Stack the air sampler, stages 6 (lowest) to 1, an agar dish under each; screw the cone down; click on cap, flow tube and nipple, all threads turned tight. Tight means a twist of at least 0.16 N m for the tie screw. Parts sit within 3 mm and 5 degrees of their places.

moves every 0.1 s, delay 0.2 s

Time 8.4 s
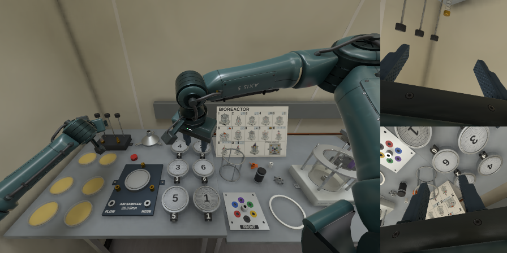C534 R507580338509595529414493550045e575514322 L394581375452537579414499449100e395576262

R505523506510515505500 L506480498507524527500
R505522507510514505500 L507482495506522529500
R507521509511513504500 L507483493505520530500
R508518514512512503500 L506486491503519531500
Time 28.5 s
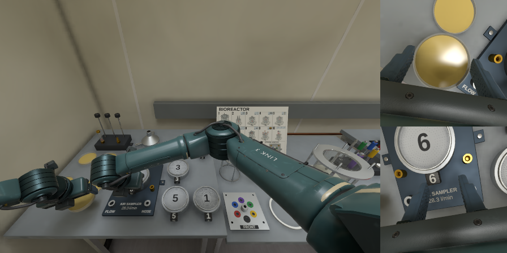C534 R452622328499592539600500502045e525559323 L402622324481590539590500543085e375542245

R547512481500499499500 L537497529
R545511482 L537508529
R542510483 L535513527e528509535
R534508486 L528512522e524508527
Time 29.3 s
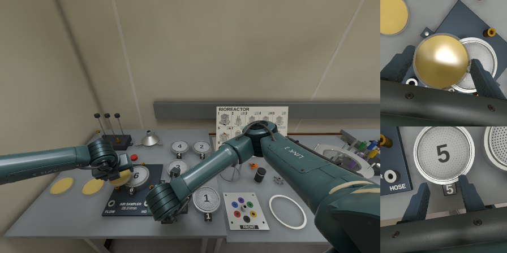C534 R487629314499592539600500503045e551562328 L429619345481590539590500544085e392543271

hold
hold
L506500502
L512501505
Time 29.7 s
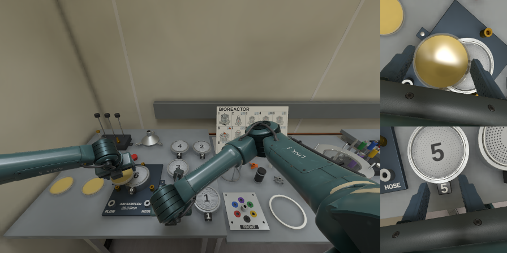C534 R489629313499592539600500503045e552562328 L430620346481590539590500544085e394544272

L520502508
R500501499 L524503510
R499505496500501500500 L521506509499500499500
R498511494500503500500 L514508507
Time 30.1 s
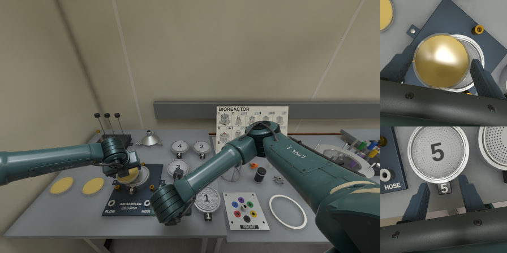C534 R489630313499592539600500503045e552563328 L436620348481590539590500543085e397545275

R497520494 L507508503
R498526495500502500500 L502507501
R499523497e495510496 L500505500
R500515499 L500504500
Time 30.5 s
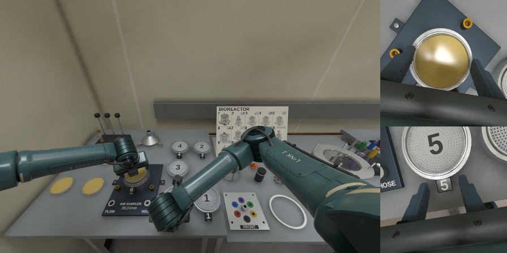C534 R488636311500592539600500500045e550566327 L442624351482591538590500544085e403547279

R500507500
hold
hold
R500500500
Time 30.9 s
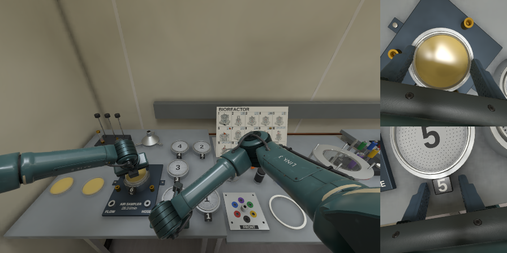C534 R488642311500592539600500499045e549570326 L441625351482591538590500543085e403548279

R500500500500500500470 L500501500500500500511
hold
hold
hold
hold
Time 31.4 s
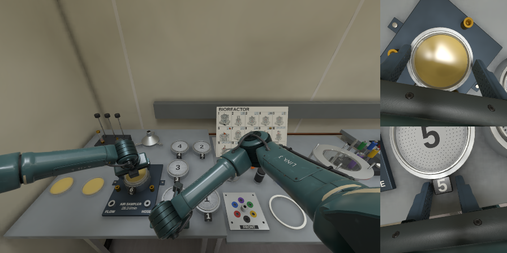C534 R488642311500592539600500499032e549570326 L441625351482590538590500543096e403548279

hold
R500499500 L499500500
R500492500 L499493500
R499484502 L497485500500500500504
R495473509 L485481499
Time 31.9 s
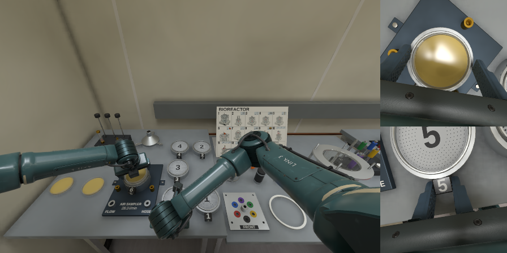C534 R488642311500592539600500500025e549570326 L441625351482591538590500543096e403548279

R490466516 L469483497
R485467524500499500500 L458488496e475489481
R481471531e499487504 L453492496501500500500e475491479
R478479536e492482504 L452498496e476496478
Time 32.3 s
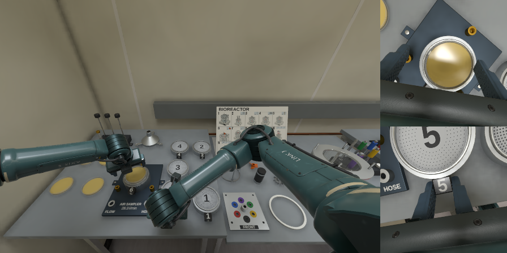C534 R485632314500592539600500499025e549564328 L434618350481591538590500544100e398545275

R477487538 L453503496e480501480
R476491538501499500500 L453511496
R479496534 L456520496
R484498526 L461523496
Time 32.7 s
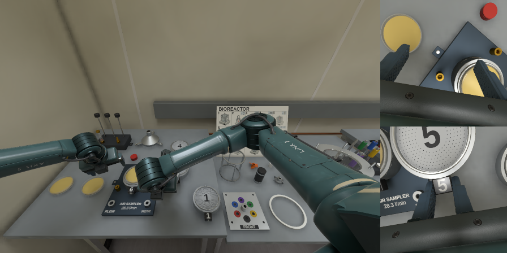C534 R477622329500592538600500500025e546556329 L414617348481590539590500543100e388542266

R490499517 L466522497
R495500508 L476517498
L484512498
L493506499
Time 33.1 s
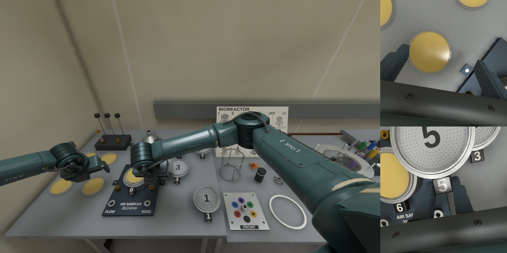C534 R470621341500592538600500501025e542556329 L397626346481590539590500543100e383547260

hold
hold
hold
hold
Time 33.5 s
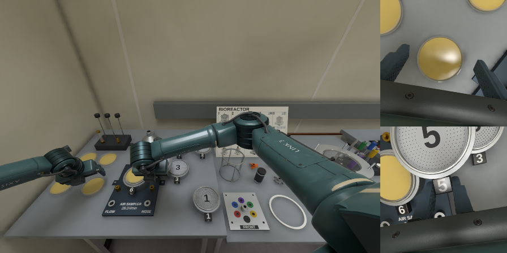C534 R469621341499592539600500501025e542556329 L392629346481590539590500543100e383549259

R493499497
R484500493
R472500488
R463500485
R458500484
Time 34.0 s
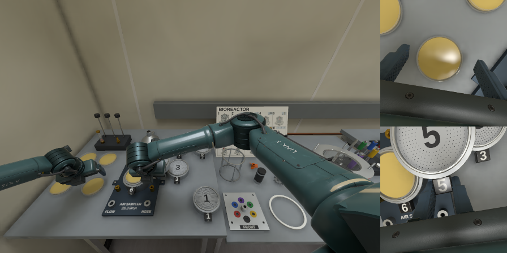C534 R466622340500592539600500501025e538556328 L393629346481590539590500543100e382549259

R459502484
R470507487 L499505500
R483512492 L499510500
R493511498 L500517500
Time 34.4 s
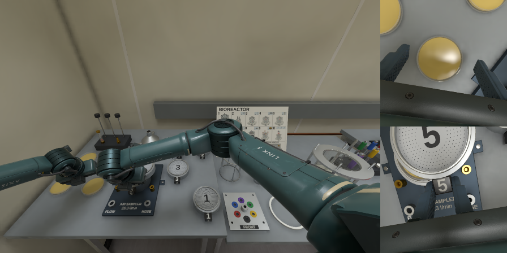C534 R449622334500592539600500501025e522558322 L393629346481590539590500543100e383549259

R498507500 L500520500
R500505500 L499518499
R500504500 L499511500
L500505500
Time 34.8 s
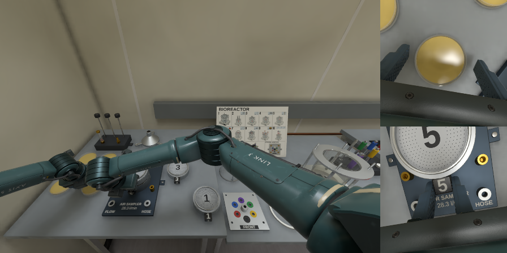C534 R444627332499592539600500501025e517561319 L392636346481590539590500543100e384553260

hold
hold
hold
R499500501499500500517 L500500500500500500483
hold
